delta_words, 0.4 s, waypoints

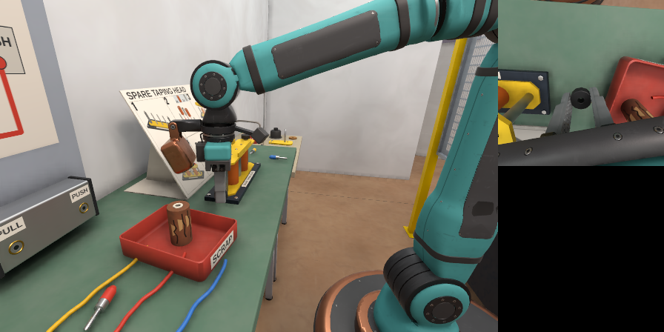R -61 244 491, 0 100 0, 5 0 -100, 28. Camera 303, 0 35 94, 100 0 0

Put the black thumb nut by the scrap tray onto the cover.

R left 1 up 70 away 34 ccw 44 close 10
